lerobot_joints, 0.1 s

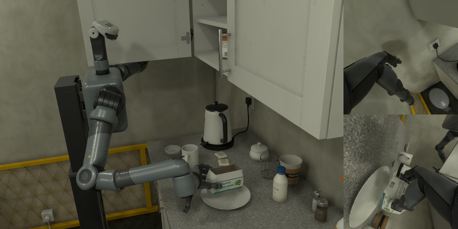R joints -24 33 35 112 109 -80 -145, 423 -414 98, 89 21 -41, -23 97 0, 60, tips 17 8 124, 27 84 124, 6 84 125, -16 82 121. L joints 58 72 -9 91 70 -101 19, 598 418 471, 0 0 -100, -100 0 0, 96, tips 17 13 122, 29 -106 124, 6 -107 125, -18 -107 121. Torso joints 767. Camera 112 -1412 783, 16 92 -36, 98 -19 -7
{"right_j1.pos": -24.2, "right_j2.pos": 32.7, "right_j3.pos": 34.5, "right_j4.pos": 112.1, "right_j5.pos": 109.2, "right_j6.pos": -80.2, "right_j7.pos": -145.4, "right_grip.pos": 62, "right_thumb_x.pos": 17.0, "right_thumb_y.pos": 7.7, "right_thumb_z.pos": 123.8, "right_index_x.pos": 26.9, "right_index_y.pos": 83.9, "right_index_z.pos": 124.4, "right_middle_x.pos": 5.6, "right_middle_y.pos": 84.4, "right_middle_z.pos": 124.8, "right_ring_x.pos": -15.7, "right_ring_y.pos": 81.6, "right_ring_z.pos": 120.8, "left_j1.pos": 57.5, "left_j2.pos": 71.5, "left_j3.pos": -8.8, "left_j4.pos": 90.8, "left_j5.pos": 69.7, "left_j6.pos": -100.8, "left_j7.pos": 19.3, "left_grip.pos": 100, "left_thumb_x.pos": 16.8, "left_thumb_y.pos": 12.6, "left_thumb_z.pos": 122.0, "left_index_x.pos": 29.1, "left_index_y.pos": -105.9, "left_index_z.pos": 123.5, "left_middle_x.pos": 5.6, "left_middle_y.pos": -106.9, "left_middle_z.pos": 124.6, "left_ring_x.pos": -18.0, "left_ring_y.pos": -107.0, "left_ring_z.pos": 121.0, "t1.pos": 767.0}

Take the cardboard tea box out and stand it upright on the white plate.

{"right_j1.pos": -24.4, "right_j2.pos": 32.4, "right_j3.pos": 34.4, "right_j4.pos": 111.9, "right_j5.pos": 108.8, "right_j6.pos": -79.8, "right_j7.pos": -145.7, "right_grip.pos": 47, "right_thumb_x.pos": 17.0, "right_thumb_y.pos": 23.6, "right_thumb_z.pos": 122.9, "right_index_x.pos": 26.1, "right_index_y.pos": 74.5, "right_index_z.pos": 123.8, "right_middle_x.pos": 5.6, "right_middle_y.pos": 80.3, "right_middle_z.pos": 123.6, "right_ring_x.pos": -15.8, "right_ring_y.pos": 79.4, "right_ring_z.pos": 120.7, "left_j1.pos": 57.4, "left_j2.pos": 71.6, "left_j3.pos": -8.7, "left_j4.pos": 90.9, "left_j5.pos": 69.8, "left_j6.pos": -100.8, "left_j7.pos": 19.3, "left_grip.pos": 100, "left_thumb_x.pos": 16.8, "left_thumb_y.pos": 12.6, "left_thumb_z.pos": 122.0, "left_index_x.pos": 29.1, "left_index_y.pos": -105.9, "left_index_z.pos": 123.5, "left_middle_x.pos": 5.6, "left_middle_y.pos": -106.9, "left_middle_z.pos": 124.6, "left_ring_x.pos": -18.0, "left_ring_y.pos": -107.0, "left_ring_z.pos": 121.0, "t1.pos": 767.1}
